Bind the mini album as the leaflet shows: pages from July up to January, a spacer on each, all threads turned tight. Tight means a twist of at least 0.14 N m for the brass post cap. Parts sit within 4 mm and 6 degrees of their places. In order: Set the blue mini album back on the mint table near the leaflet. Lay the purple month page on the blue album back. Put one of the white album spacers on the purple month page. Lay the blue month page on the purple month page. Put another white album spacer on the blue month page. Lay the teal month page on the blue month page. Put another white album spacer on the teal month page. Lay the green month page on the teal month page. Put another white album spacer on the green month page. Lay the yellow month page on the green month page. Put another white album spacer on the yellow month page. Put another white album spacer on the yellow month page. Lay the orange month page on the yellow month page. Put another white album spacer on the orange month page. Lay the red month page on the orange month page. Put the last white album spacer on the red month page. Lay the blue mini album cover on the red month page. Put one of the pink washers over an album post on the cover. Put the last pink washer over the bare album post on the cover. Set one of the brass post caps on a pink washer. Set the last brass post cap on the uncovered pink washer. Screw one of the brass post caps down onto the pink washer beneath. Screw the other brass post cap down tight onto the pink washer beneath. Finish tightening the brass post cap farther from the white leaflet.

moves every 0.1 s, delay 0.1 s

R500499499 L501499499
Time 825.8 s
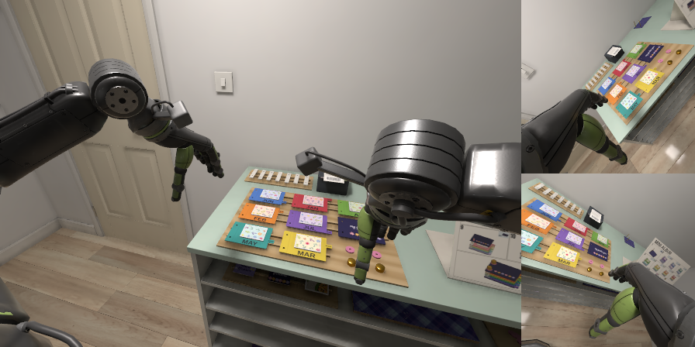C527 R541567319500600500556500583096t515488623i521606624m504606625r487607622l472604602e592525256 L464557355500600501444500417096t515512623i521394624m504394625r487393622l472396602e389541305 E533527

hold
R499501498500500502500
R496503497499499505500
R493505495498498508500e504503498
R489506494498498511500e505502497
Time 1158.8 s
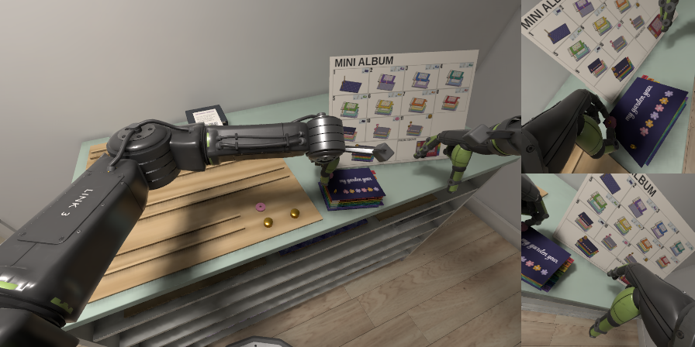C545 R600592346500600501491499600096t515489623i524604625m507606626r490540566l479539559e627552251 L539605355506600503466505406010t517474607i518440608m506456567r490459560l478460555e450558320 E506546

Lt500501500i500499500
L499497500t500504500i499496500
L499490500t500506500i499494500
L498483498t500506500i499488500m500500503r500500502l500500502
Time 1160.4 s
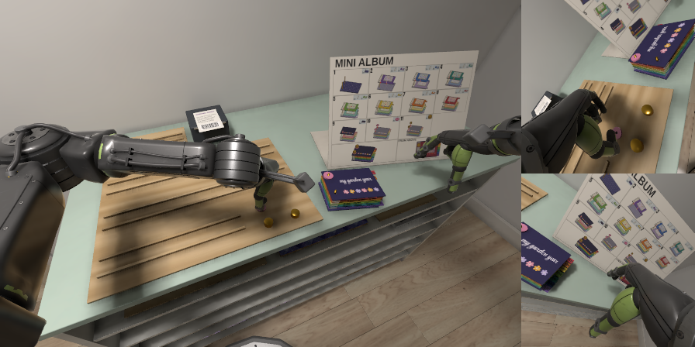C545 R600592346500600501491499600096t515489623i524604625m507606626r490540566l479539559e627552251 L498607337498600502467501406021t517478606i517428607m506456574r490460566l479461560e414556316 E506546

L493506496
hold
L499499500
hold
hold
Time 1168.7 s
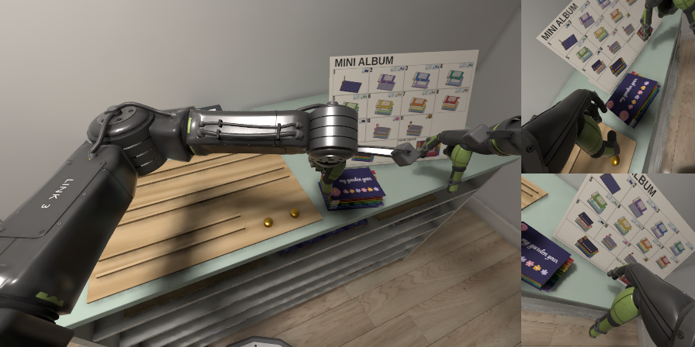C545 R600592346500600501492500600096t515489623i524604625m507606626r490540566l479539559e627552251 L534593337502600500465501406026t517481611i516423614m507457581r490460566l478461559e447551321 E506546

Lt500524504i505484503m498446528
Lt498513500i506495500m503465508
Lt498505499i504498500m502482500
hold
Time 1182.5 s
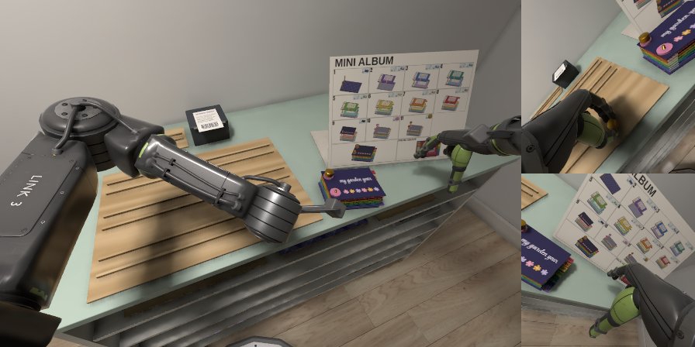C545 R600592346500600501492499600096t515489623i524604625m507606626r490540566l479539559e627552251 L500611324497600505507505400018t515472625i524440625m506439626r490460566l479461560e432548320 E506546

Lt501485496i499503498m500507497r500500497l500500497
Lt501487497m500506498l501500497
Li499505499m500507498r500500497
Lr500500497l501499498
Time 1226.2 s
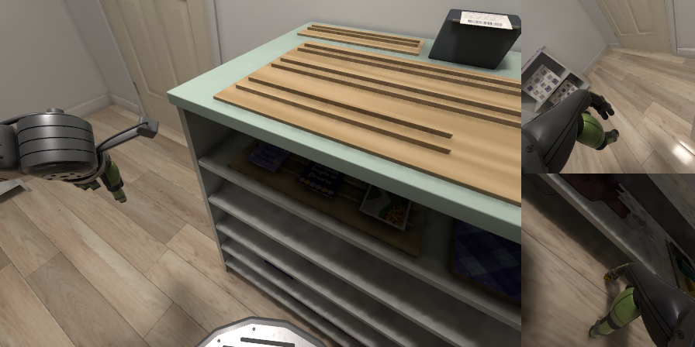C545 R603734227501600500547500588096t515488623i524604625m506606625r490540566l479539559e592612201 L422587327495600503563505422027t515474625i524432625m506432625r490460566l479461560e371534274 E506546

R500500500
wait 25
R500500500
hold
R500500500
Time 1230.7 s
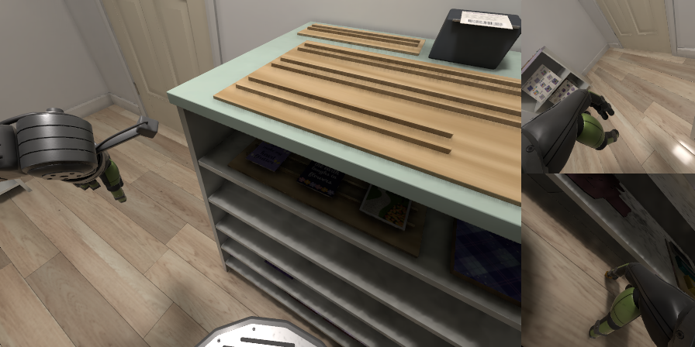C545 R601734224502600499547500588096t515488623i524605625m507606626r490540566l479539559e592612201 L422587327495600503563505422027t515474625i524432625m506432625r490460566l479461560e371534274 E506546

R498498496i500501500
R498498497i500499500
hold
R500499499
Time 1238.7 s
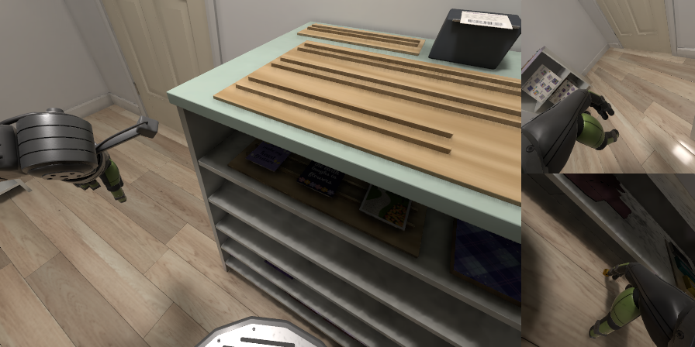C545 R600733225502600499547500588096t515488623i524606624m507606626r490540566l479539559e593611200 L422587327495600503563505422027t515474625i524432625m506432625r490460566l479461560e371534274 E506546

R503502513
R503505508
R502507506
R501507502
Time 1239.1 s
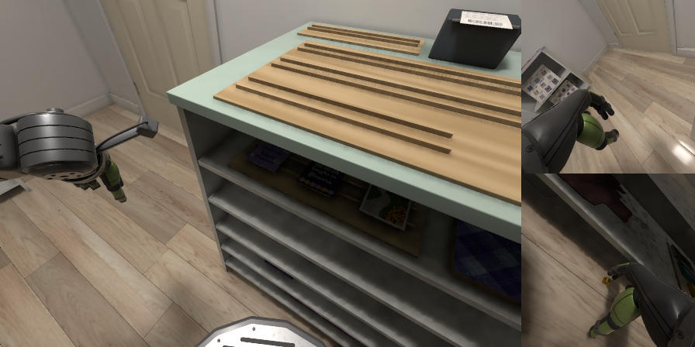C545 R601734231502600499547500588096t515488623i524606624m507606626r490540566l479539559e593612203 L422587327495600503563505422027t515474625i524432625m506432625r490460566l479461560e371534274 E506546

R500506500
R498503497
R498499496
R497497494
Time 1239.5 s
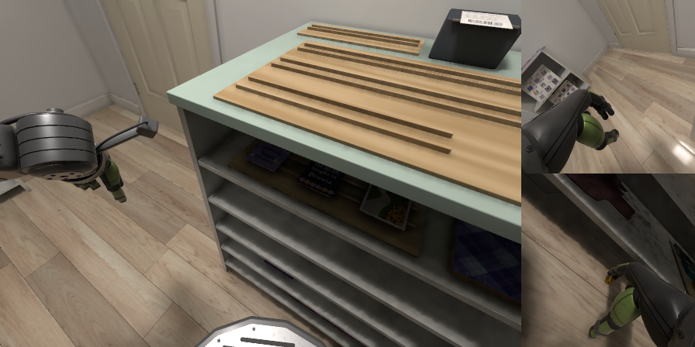C545 R601736231502600499547500588096t515488623i524606624m507606626r490540566l479539559e591615205 L422587327495600503563505422027t515474625i524432625m506432625r490460566l479461560e371534274 E506546

R496496494
R496496493
R496497493
R497497495
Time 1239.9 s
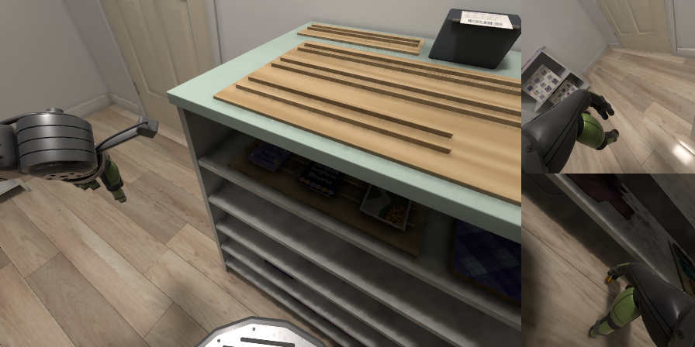C545 R600735228502600499547500588096t515488623i524606624m507606626r490540566l479539559e591613202 L422587327495600503563505422027t515474625i524432625m506432625r490460566l479461560e371534274 E506546

R497498496
R499499497
hold
hold
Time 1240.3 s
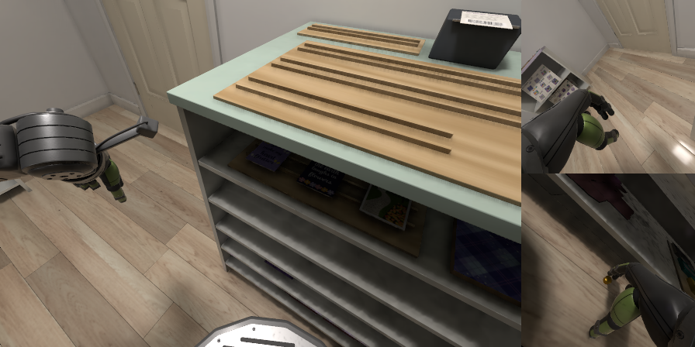C545 R599735226502600499547500588096t515488623i524606624m507606626r490540566l479539559e591613201 L422587327495600503563505422027t515474625i524432625m506432625r490460566l479461560e371534274 E506546

R499499500500500501500
hold
hold
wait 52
R501500503500502500500t500506502i500496502m500497500
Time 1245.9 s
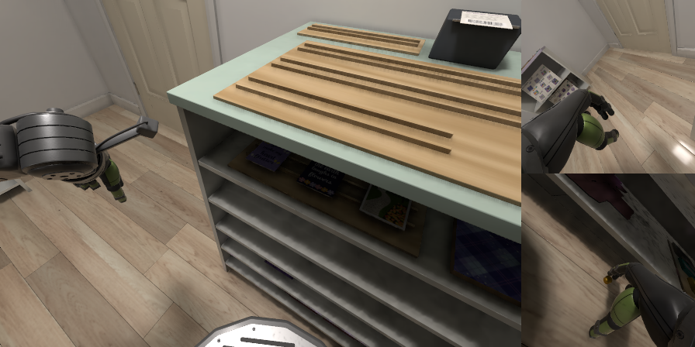C545 R598734226501600499547500588096t515488623i524606624m507606626r490540566l479539559e591613201 L422587327495600503563505422027t515474625i524432625m506432625r490460566l479461560e371534274 E506546

R503500505500504500500t500510502i500490502m500488500
R503500507500506500500i500485501
R504500508500507500500t500511500m500489499
R504501509500507500500t500502500i500502500m500501500
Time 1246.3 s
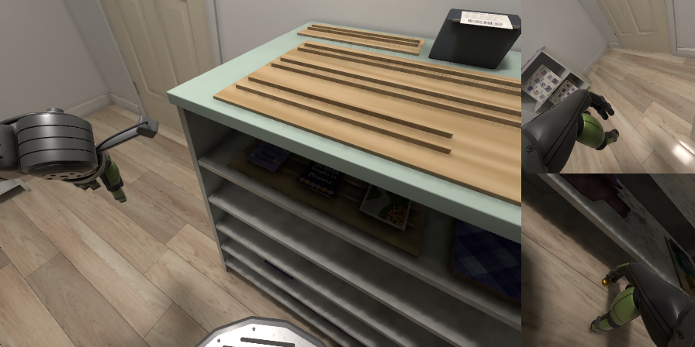C545 R600735228501600499553500585082t515497625i524593626m507595626r490540566l479539559e591613201 L422587327495600503563505422027t515474625i524432625m506432625r490460566l479461560e371534274 E506546

R504501510501507500500t500508501i500500501m500498500r500500498l500500498
R504503509501506500500t500499500i500498500r500500501l499500500
R504506508500504500500t500505500i500492500m500495500r500500499l500500499
R502508506t500508500i500493500m500494500r500501498l500501498
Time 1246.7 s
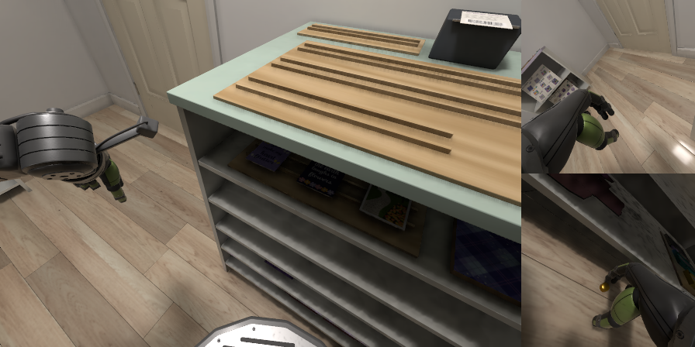C545 R601736232501600500561499579075t515503625i524591626m507593626r490540566l478539559e590614202 L422587327495600503563505422027t515474625i524432625m506432625r490460566l479461560e371534274 E506546

R501508502t500511500i499494500m500494499r500500497l501501497
R500505500t500498500i500502500m500499500r500500501l500500501
Rt500494499i500505499m500503500l500500502
Rt501492499
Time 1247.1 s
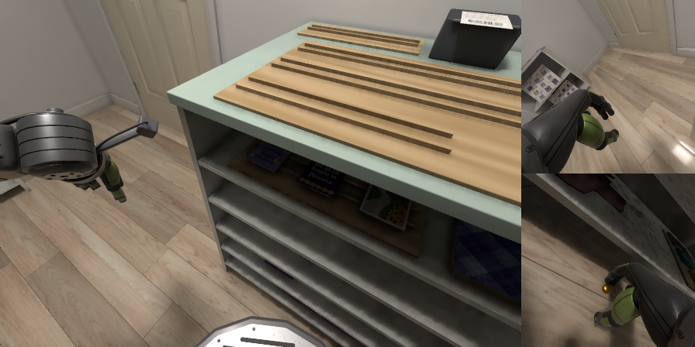C545 R602739234501600500562499579064t515509625i523587626m507588625r490540564l479540558e587617206 L422587327495600503563505422027t515474625i524432625m506432625r490460566l479461560e371534274 E506546

Rt500493499l500500501
Rt500503500i500495500m500495500
Rt500505500i500494500
R500499500i500494500
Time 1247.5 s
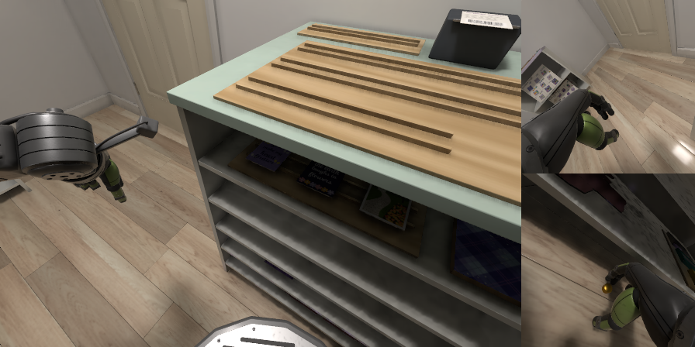C545 R602739234501600500562499579070t515504624i524588625m507589625r490540566l478539559e587617206 L422587327495600503563505422027t515474625i524432625m506432625r490460566l479461560e371534274 E506546

Rt500504500i500495500m500495500
Rt500505500i500494500m500495500
Rm500495500
Rt500504500i500495500m500495500
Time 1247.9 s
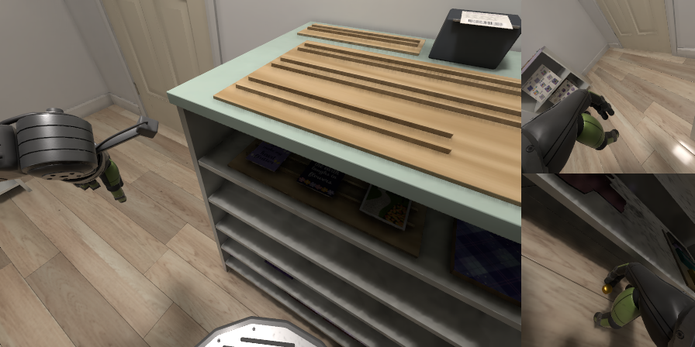C545 R602739233501600500562499579057t515510624i524581625m507582625r490540566l478539559e587617205 L422587327495600503563505422027t515474625i524432625m506432625r490460566l479461560e371534274 E506546

Rt500504500i500495500m500495500
Rt500504500i500495500m500495500
Rt500504500i500495500m500495500
Rt500504500i500495500m500495500
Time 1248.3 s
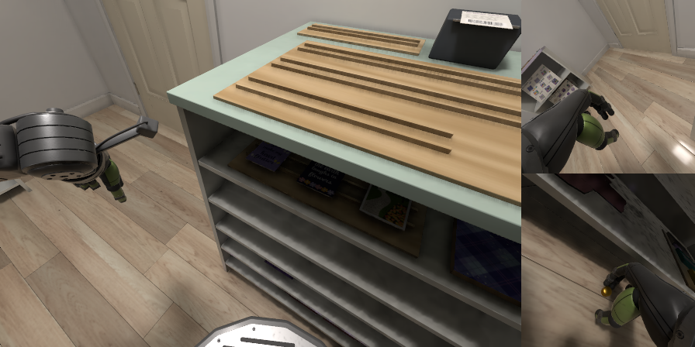C545 R602739233501600500562499579047t515514624i524575625m507576625r490540566l478539559e587617205 L422587327495600503563505422027t515474625i524432625m506432625r490460566l479461560e371534274 E506546

Rt500504500i500495500m500495500
Rt500504500i500495500m500495500
Rt500505500i500495500m500495500
Rt500505500i500495500m500495500
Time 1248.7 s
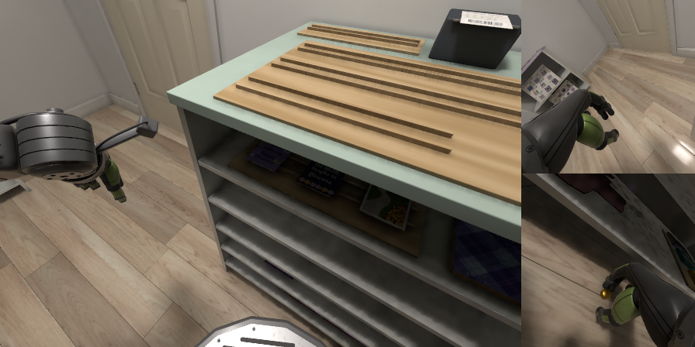C545 R602739233501600500562499579036t515519624i524569625m506570625r490540566l478539559e587617205 L422587327495600503563505422027t515474625i524432625m506432625r490460566l479461560e371534274 E506546

Rt500505500i500495500m500495500
Rt500505500i500495500m500495500
Rt500505500i500495500m500495500
Rt500505500i500495500m500495500
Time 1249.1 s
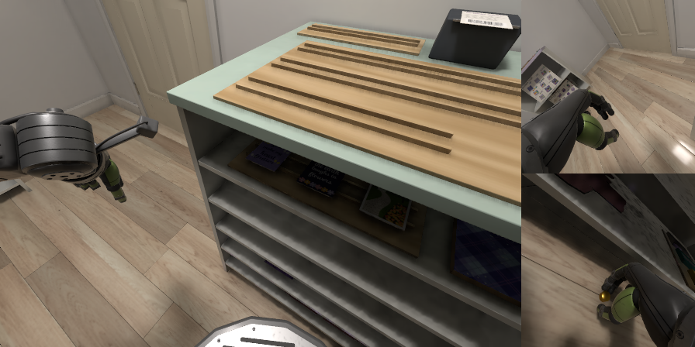C545 R602739233501600500562499579025t515524625i524564625m506564626r490540566l478539559e587617205 L422587327495600503563505422027t515474625i524432625m506432625r490460566l479461560e371534274 E506546

Rt500505500i500495500m500494500
Rt500505500i500495500m500494500
Rt500501500i500495500m500499500
Rt500505499i500499500m500498499
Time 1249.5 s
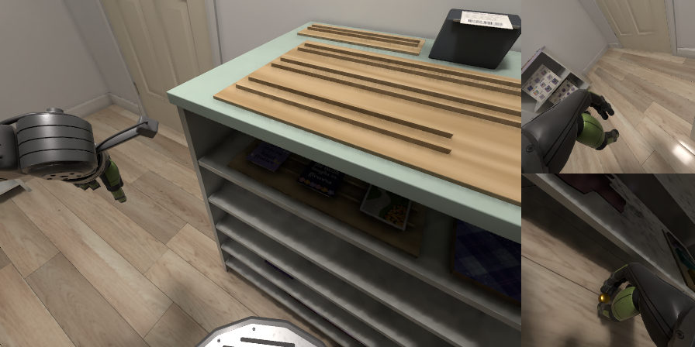C545 R602738234501600500562499579017t515527625i524559626m507559626r490540566l478539559e587617205 L422587327495600503563505422027t515474625i524432625m506432625r490460566l479461560e371534274 E506546

Rt500510497i499497498m499496497r500500498l501500499
Rt501514496i499496498m499494497r500500497l501500497
Rt501511497i499496498m500495498
Rr500500497
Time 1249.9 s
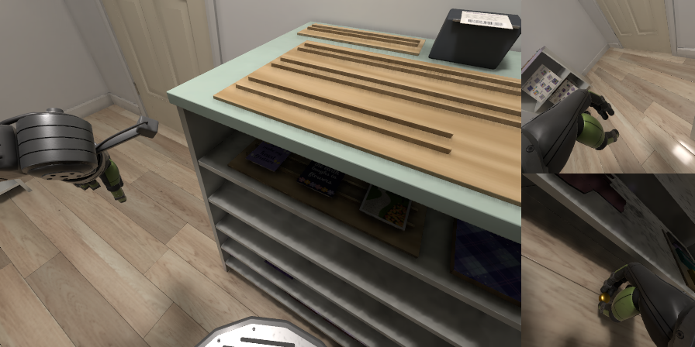C545 R602739233501600500562499579015t515529624i524558625m506559625r490540564l479539557e587617205 L422587327495600503563505422027t515474625i524432625m506432625r490460566l479461560e371534274 E506546

Rm500495498r500500497l501500498
R501500501l501500498
Rr500500497l500500498
R501499501l500500498
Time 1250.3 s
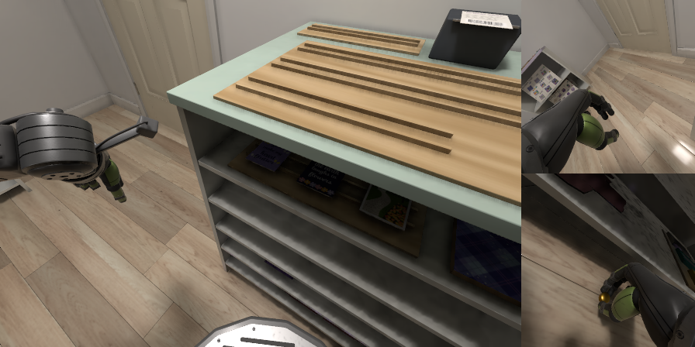C545 R602739234501600500562499579015t516529624i524558625m506559625r490540561l479540555e587617206 L422587327495600503563505422027t515474625i524432625m506432625r490460566l479461560e371534274 E506546

Rt500511497i499495498r500501497l500500498
R501500501m500494497l500501498
R501500501
Rt501512497r499501498l500501499
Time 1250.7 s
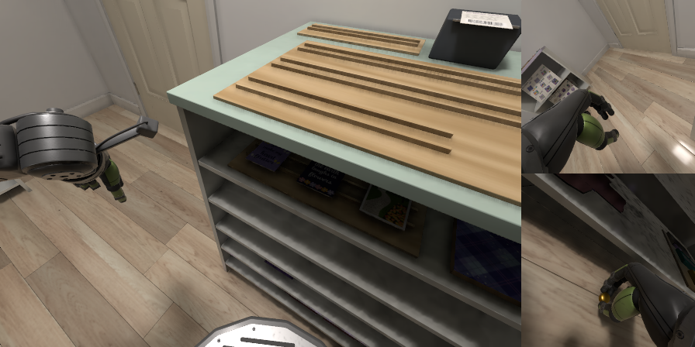C545 R602739234501600500562499579015t515529624i524558625m506559625r491541558l479540552e587617206 L422587327495600503563505422027t515474625i524432625m506432625r490460566l479461560e371534274 E506546

R501499501l500501499
R501499502r499501499
Rt501513497r500502499l500501499
Ri499494499
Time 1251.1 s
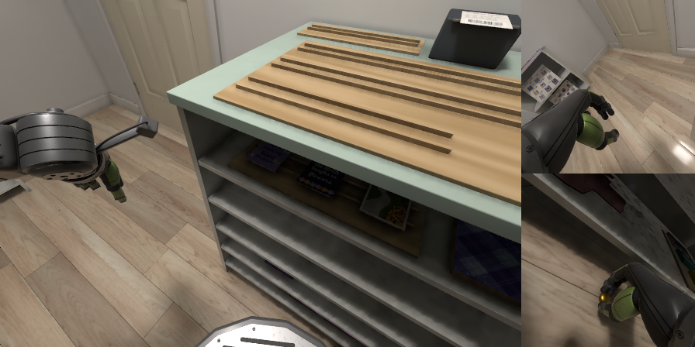C545 R603738234501600500562499579015t515529624i524558625m507559625r490542556l478541551e588617206 L422587327495600503563505422027t515474625i524432625m506432625r490460566l479461560e371534274 E506546

R500500500
hold
hold
hold
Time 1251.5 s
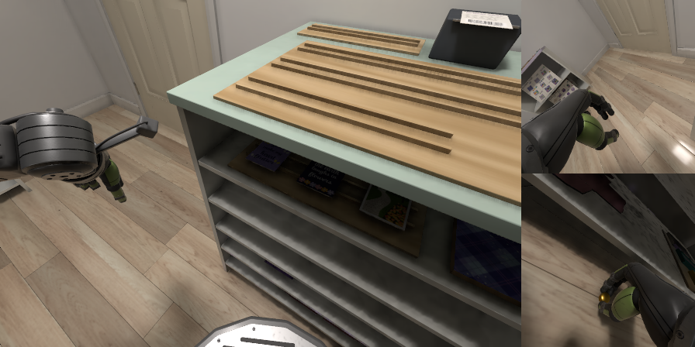C545 R603739235501600500562499579015t515529624i524558626m507559625r490543556l478542551e588617206 L422587327495600503563505422027t515474625i524432625m506432625r490460566l479461560e371534274 E506546

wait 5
R498493497
R497485494
R496478486
R494475479
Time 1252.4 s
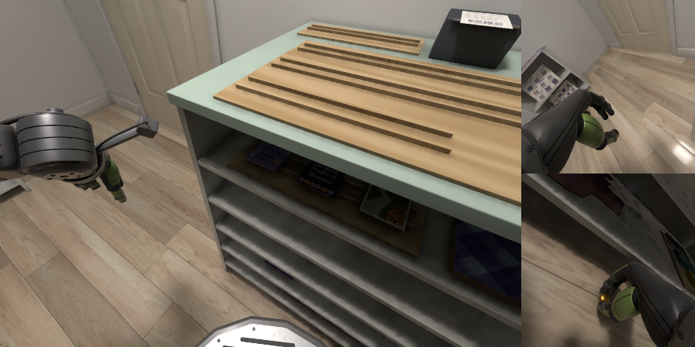C545 R602736233501600500562499579015t515529624i524558626m507559625r490543556l478542551e590614203 L422587327495600503563505422027t515474625i524432625m506432625r490460566l479461560e371534274 E506546

R494475474
R494476472
R495481476
R496486482
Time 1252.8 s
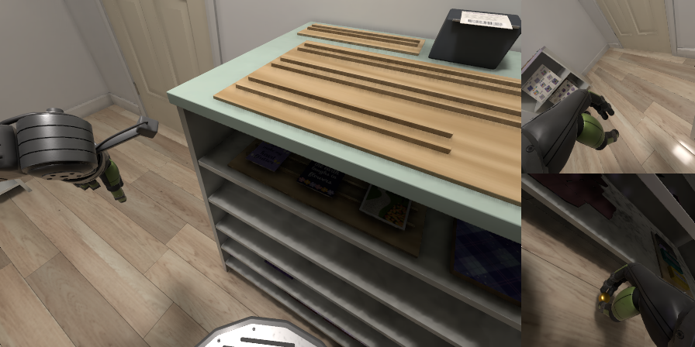C545 R599725223501600500562499579015t515529624i524558626m507559625r490543556l478542551e596604193 L422587327495600503563505422027t515474625i524432625m506432625r490460566l479461560e371534274 E506546

R498492490
R499497497
Ri498493497
hold
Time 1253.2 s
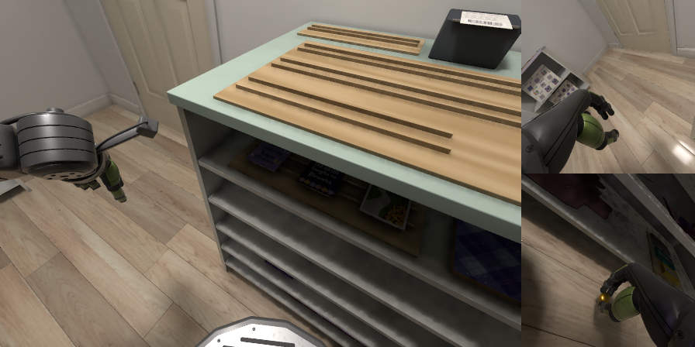C545 R598721218501600500562499579015t515529624i524558626m507559625r490543556l478542551e597601190 L422587327495600503563505422027t515474625i524432625m506432625r490460566l479461560e371534274 E506546

hold
R500497500 L500497501
R500493500e501494501 L500494501e500494499
R500489500e500490502 L500490501e500489500
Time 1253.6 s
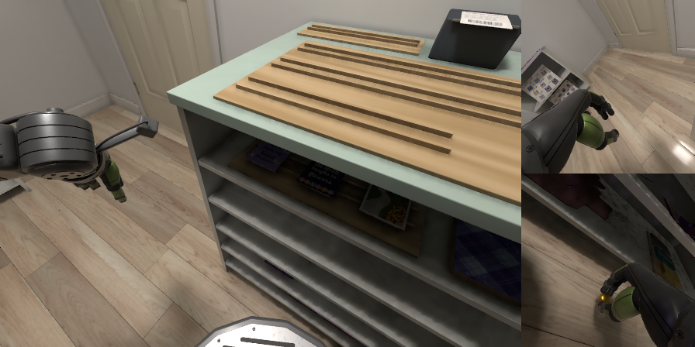C545 R598721218501600500562499579015t515529625i524558625m507559625r490543556l478542551e598600190 L422587327495600503563505422027t515474625i524432625m506432625r490460566l479461560e371534274 E506546

R500486501e499486502 L500486501e500485500
R500483500e499483500 L500483500e500483499
R500479500e501479499 L500479500e500481499
R500474500e503476498 L500475500e500479499
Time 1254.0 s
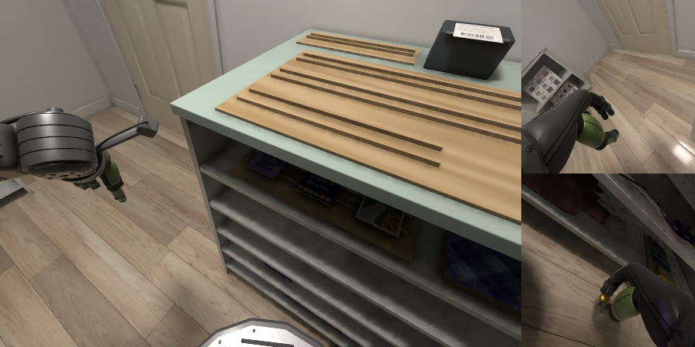C545 R598721218501600500562499579015t515529625i524558625m507559625r490543556l478542551e598601190 L422587327495600503563505422027t515474625i524432625m506432625r490460566l479461560e371534274 E506546

R500474500e503475499 L500474501e500478499
R500478500e501479500 L500478501e500479500
R500480500e500480500 L500480501e500480500
R500480501e500480500 L500481501e500481500
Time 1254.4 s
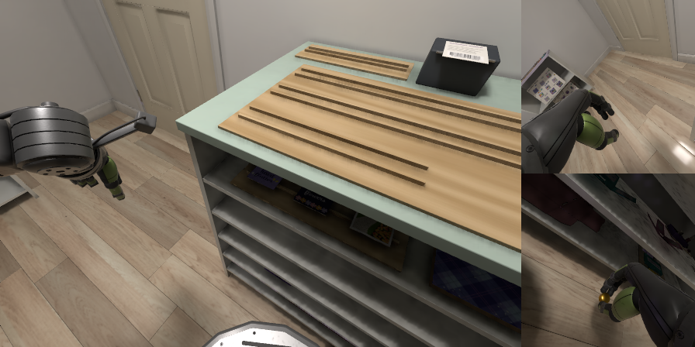C545 R598719218501600500562499579015t515529625i524558625m507559625r490543556l478542551e599599190 L422585327495600503563505422027t515474625i524432625m506432625r490460566l479461560e371534274 E506546

R500478501e500479500 L500479501e500480500
R500478500e500479500 L500479500e500479500
R500478500e500478500 L500478500e500479499
R500479500e499480500 L500480501e500479500
